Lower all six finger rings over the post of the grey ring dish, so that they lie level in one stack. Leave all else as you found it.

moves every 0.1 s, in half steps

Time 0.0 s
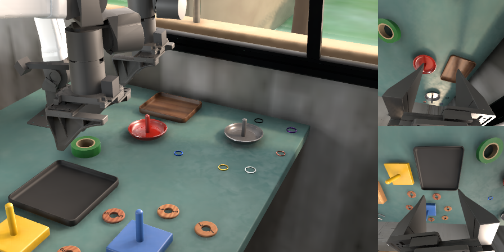C529 R450614441500600501529499596075 L468618515499600500529500596075

L500500500500500500460
L514502499500500498460
L536506498500500496460
L567510495501500492460
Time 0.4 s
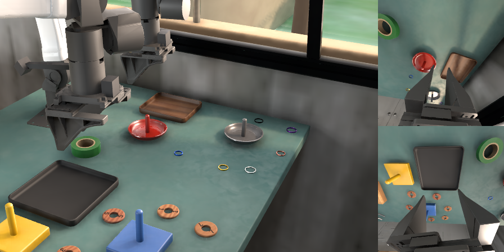C529 R450614441500600501529499596075 L471619515501600500529500596019

L593512494501500488469
L614514490502498484500
L624514489502498480500
L626516489502500478500
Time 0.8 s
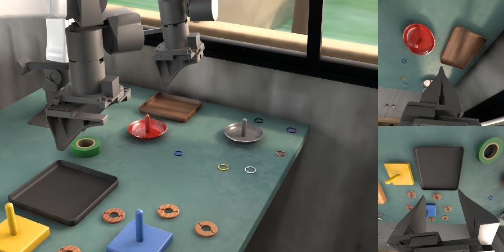C529 R450614441500600501529499596075 L492621513511599501527496596000

L626516489502500476500
L626518487502498476500
L624516487502498476500
L624516487503498474500
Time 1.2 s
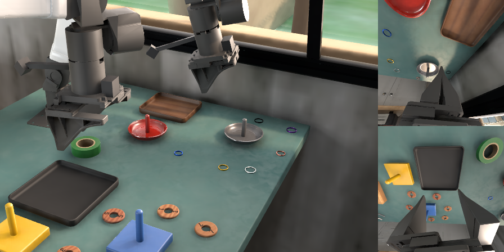C529 R450614441500600501529499596075 L514624510526597502526491596000

L626516487503498474500
L626516489503498474500
L626518491502498476500
L626520491502498476500
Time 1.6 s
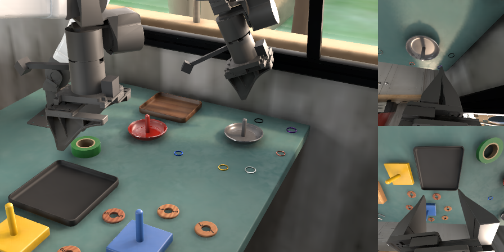C529 R450614441500600501529499596075 L537627508540591504522486597000

L626522489502498476500
L620526486504500478500
L610530485504500482500
L585542491501498486500
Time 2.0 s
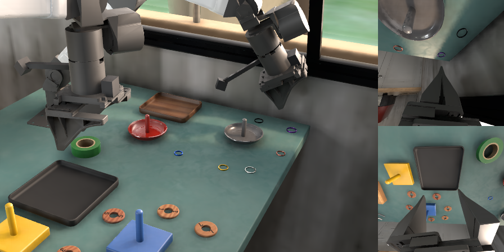C529 R450614441500600501529499596075 L558632505551586505520482596000

L561554494501498486500
L536560498
L524552502501500494500
L512534501
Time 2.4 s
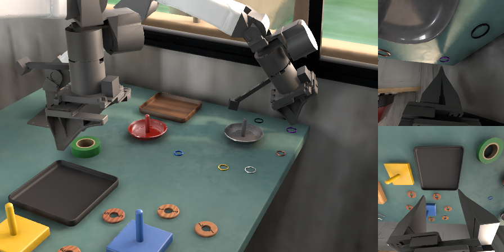C529 R450614441500600501529499596075 L565641505556583506518481597000

L504520502
L502508502
hold
hold
L501504506502502500500
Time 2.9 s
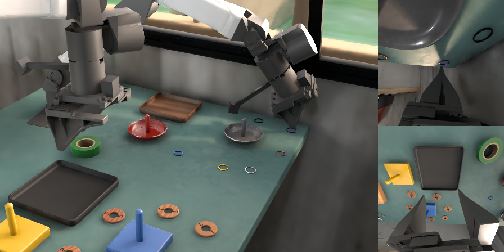C529 R450614441500600501529499596075 L565643505556583506518481597000

L503508512
L503512514502502500500
L503516510
L502516504
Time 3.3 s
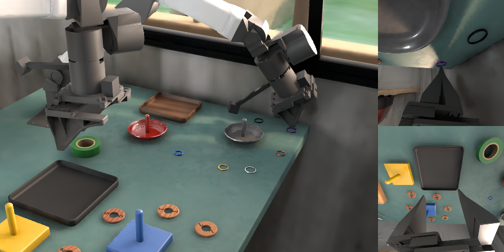C529 R450614441500600501529499596075 L565644507556583506519480596000

L502510502
hold
hold
L500502498
L491504491
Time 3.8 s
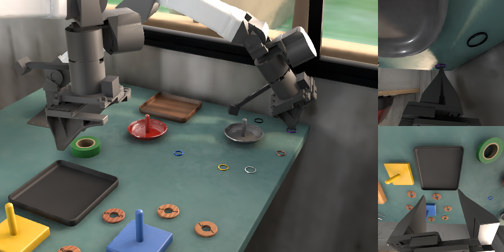C529 R450614441500600501529499596075 L565645507556583506518480596000

L482504484
L472506481
L466506478
L464506478
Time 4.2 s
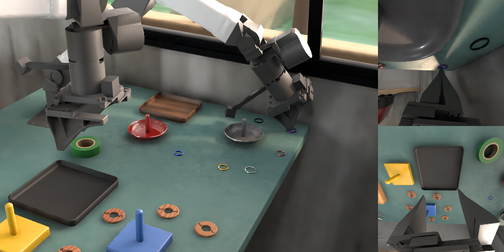C529 R450614441500600501529499596075 L563645504558581507518479596000

L466506480499500506500
L471506485
L475504487
L479504492
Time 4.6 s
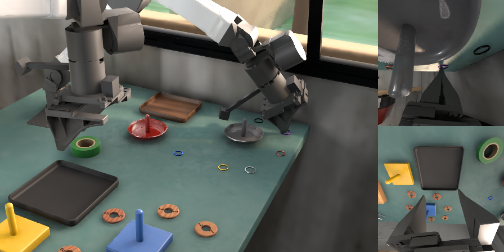C529 R450614441500600501529499596075 L559645502558581507518479596000

L481504494
L484496498495500508500
L488488499491500509500
L496484500483500512500
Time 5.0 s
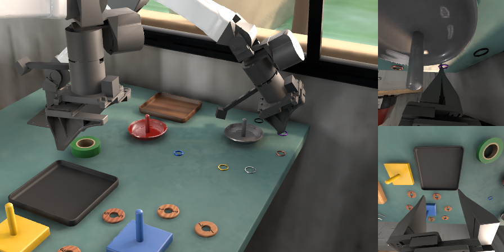C529 R450614441500600501529499596075 L557644501555583505519482596000

L504482502476500514538
L506484505474500515500
L504490504476500516500
L502494504483498510500
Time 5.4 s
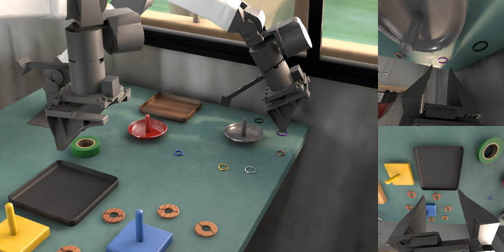C529 R450614441500600501529499596075 L559641502548587492520498598038

hold
hold
hold
L500514496500500502500
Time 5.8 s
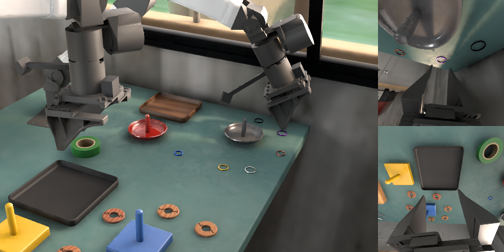C529 R450614441500600501529499596075 L559640503546588490520501598038

L503524494500502502497
L502528496
L504524496
hold
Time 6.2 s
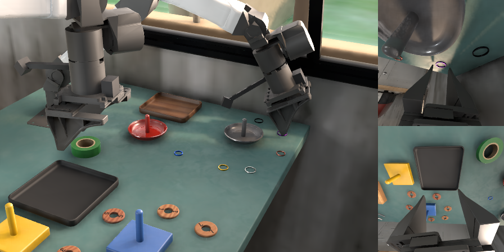C529 R450614441500600501529499596075 L559644502546588490520501598035

hold
hold
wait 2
L500506496498500500491
L500506498
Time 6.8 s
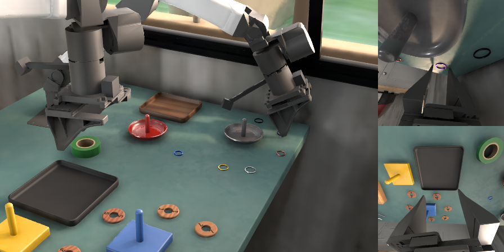C529 R450614441500600501529499596075 L559645502546588489520502598029

hold
hold
L500506498500500500494
hold
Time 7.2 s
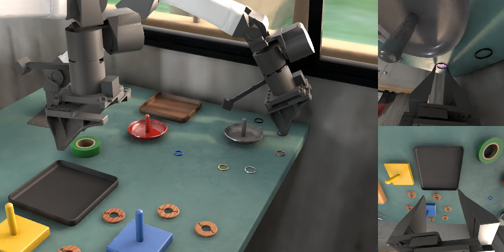C529 R450614441500600501529499596075 L559645502546588489520502598023

L498506500500500502496
hold
hold
hold
L498488500
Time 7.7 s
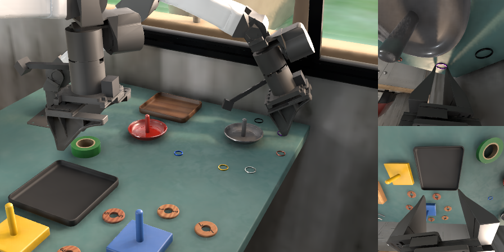C529 R450614441500600501529499596075 L559645502546588489520502598023

L496468500
L492444497500502502500
L483424494500504500500
L461422486500506500500
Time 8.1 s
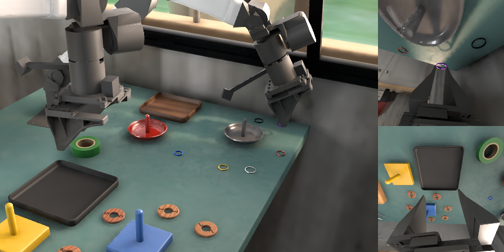C529 R450614441500600501529499596075 L558636501545588489521502598023

L436436479500508500500
L418464477500510500500
L416482479500508500500
L423496482500506500500
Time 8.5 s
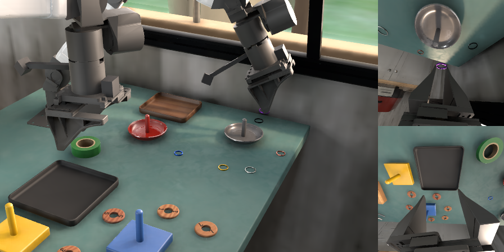C529 R450614441500600501529499596075 L545628498545588486526502597023

L439500486500504500500
L459508492
L474516495500502500500
hold
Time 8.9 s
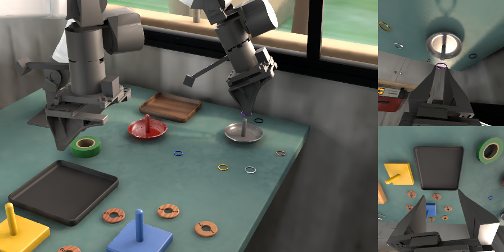C529 R450614441500600501529499596075 L536630496544588485528502596023

hold
hold
hold
L500512500
L500524502502498498500
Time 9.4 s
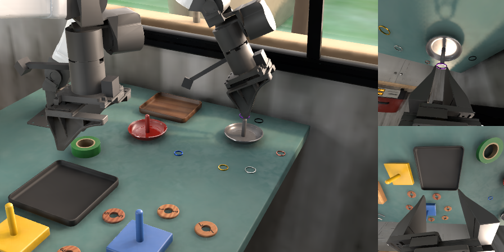C529 R450614441500600501529499596075 L536631496544589485528502596023

L500532502
L502532502
L502536502
L502536502
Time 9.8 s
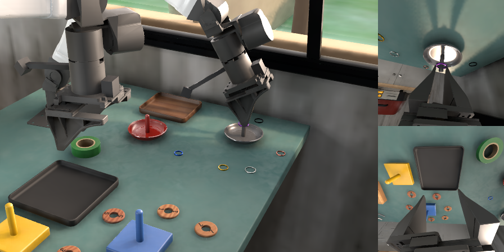C529 R450614441500600501529499596075 L536637496545588486528501596023

L500534500
L500528500
L500522500
L500518500
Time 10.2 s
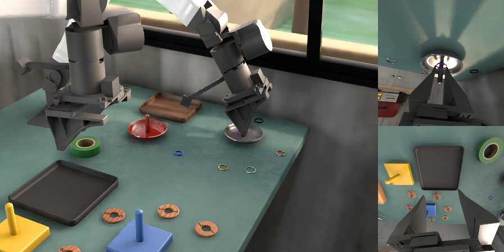C529 R450614441500600501529499596075 L535642496545588486528501596023

hold
hold
hold
L504504498
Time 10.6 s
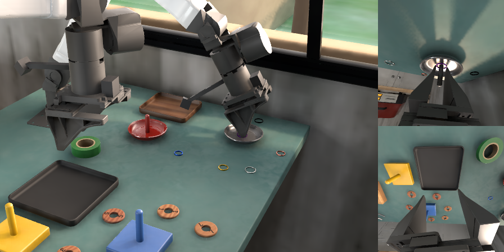C529 R450614441500600501529499596075 L535643496545588486528501596023

L508504499
L510502499
L506502499500500500511
hold
